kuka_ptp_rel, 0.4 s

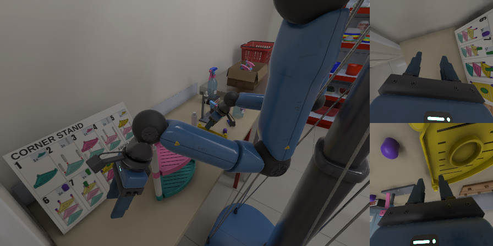R joints -13 -20 108 -10 -62 21, 406 -173 899, 47 -4 -88, 9 100 0, 36. L joints 39 -10 128 -12 -90 -159, 345 485 1054, 23 45 -87, 89 -46 0, 48. Torso joints 831. Base. Camera 55 606 1460, 47 -70 -54, -83 -56 0

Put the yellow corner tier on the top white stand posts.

R: PTP_REL {A1 -0.19, A2 0.65, A3 -4.62, A4 -0.53, A5 3.89, A6 0.99}
R: GRIP(14.5)
